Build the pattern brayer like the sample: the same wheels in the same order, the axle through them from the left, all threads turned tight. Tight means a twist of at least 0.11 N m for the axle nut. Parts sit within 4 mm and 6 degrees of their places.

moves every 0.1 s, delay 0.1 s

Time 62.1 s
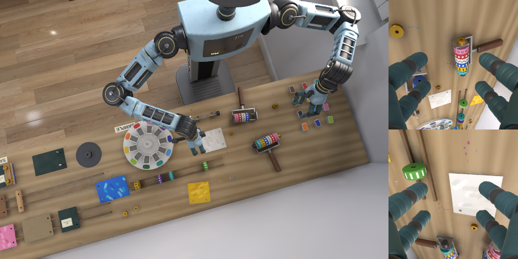C583 R503759263524594475481529594054t519465631i519535632m481535631r481464631e424718312 L617738302484591461527465410054t519535631i519465631m481465631r481535631e654715390

R436499464
R436499464498498500500
R435499464
R435499463498498500500
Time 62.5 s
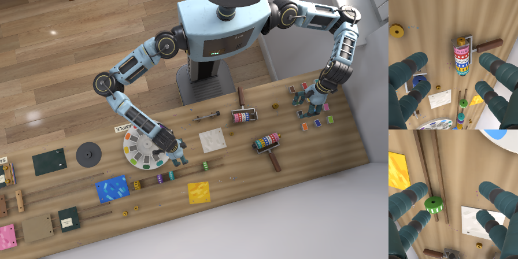C583 R483759251525594475479530593054t519465631i519535632m481535631r481464631e416713319 L617738302484591461527465410054t519535631i519465631m481465631r481535631e654715390

R435499463
R436499463498498501500
R436500464
R436501464498498501500
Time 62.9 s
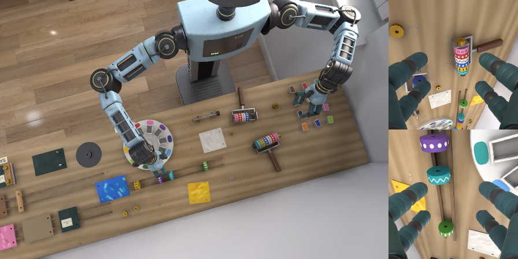C583 R462759239525593474477531592054t519465631i519535632m481535631r481464631e414711322 L617738302484591461526465410054t519535631i519465631m481465631r481535631e654715390

R437503464
R439507465499498501500
R445514468499499501500
R453520473
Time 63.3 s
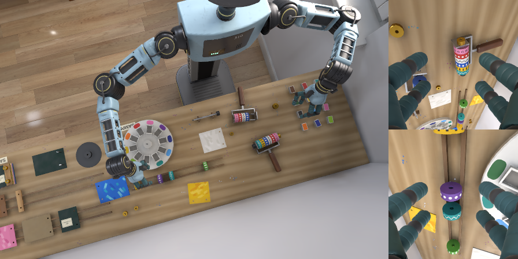C583 R442760227526593474475532591054t519465631i519535632m481535631r481464631e417713318 L617738302484591461526465410054t519535631i519465631m481465631r481535631e654715390

R465522481499500501500
R477519487
R487513494
hold
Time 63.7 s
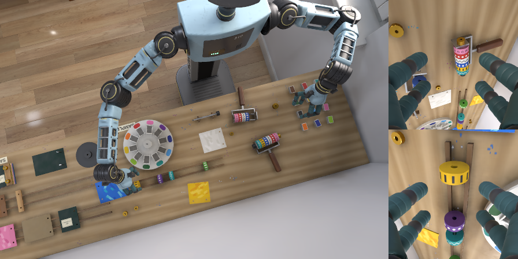C583 R431767221526593474475533591054t519465631i519535632m481535631r481464631e423716312 L617738302484591461526465410054t519535631i519465631m481465631r481535631e654715390

hold
hold
hold
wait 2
R502498501
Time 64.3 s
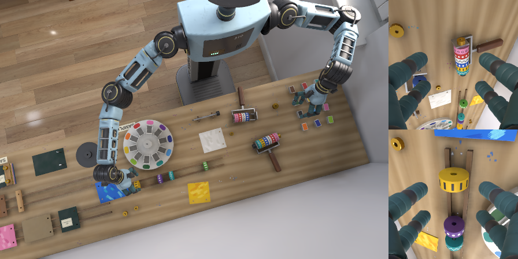C583 R430768220525593473475533591054t519465631i519535632m481535631r481464631e424716311 L617738302484591461526466410054t519535631i519465631m481465631r481535631e654715390

hold
R502498501
hold
hold
R503505500
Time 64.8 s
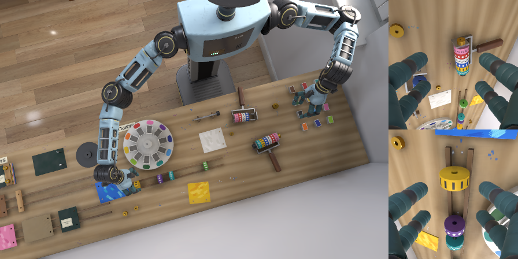C583 R430768220525593473475533591054t519465631i519535632m481535631r481464631e424716311 L617738302484591461526466410054t519535631i519465631m481465631r481535631e654715390

R504510499
R506516497
R507518496
R508520496
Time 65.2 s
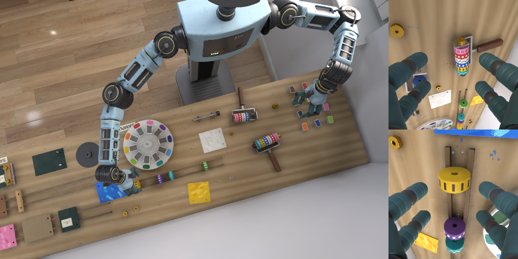C583 R431770219525593473475533591054t519465631i519535632m481535631r481464631e425717310 L617738302484591461526465410054t519535631i519465631m481465631r481535631e654715390

R508520496
R507519497
R506516498
R504510499
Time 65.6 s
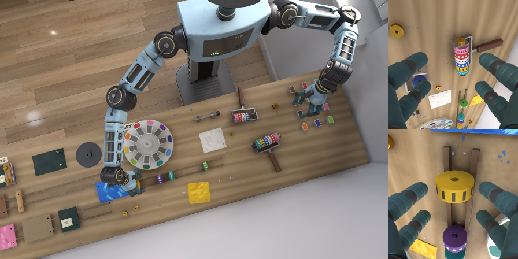C583 R434777218526593474475533591054t519465631i519535632m481535631r481464631e428720308 L617738302484591461526466410054t519535631i519465631m481465631r481535631e654715390

hold
hold
hold
hold
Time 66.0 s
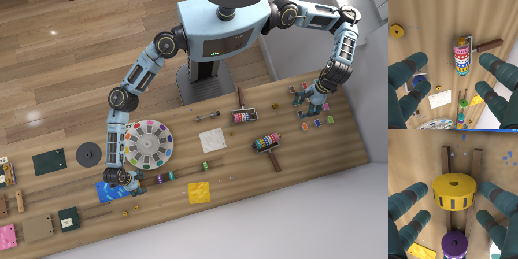C583 R435780217525593473475533591054t519465631i519535632m481535631r481464631e429721308 L617738302484591461526466410054t519535631i519465631m481465631r481535631e654715390

Rt500509500i500492499
hold
Ri500492500
Ri500495500
Rt500504500i500494500
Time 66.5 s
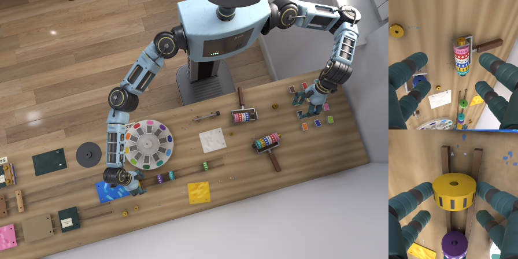C583 R435780217525593473475533591041t519473631i519530631m481535631r481464631e429721308 L617738302484591461526466410054t519535631i519465631m481465631r481535631e654715390

Rt500506500i500492499
Rt500508500i500491498
Rt500509500
Rt500509499
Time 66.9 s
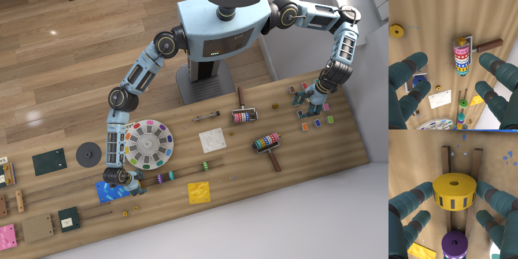C583 R435780217525593473475533591039t519474632i519529632m481535631r481464631e429721308 L617738302484591461526466410054t519535631i519465631m481465631r481535631e654715390

Rt500509497
hold
hold
hold
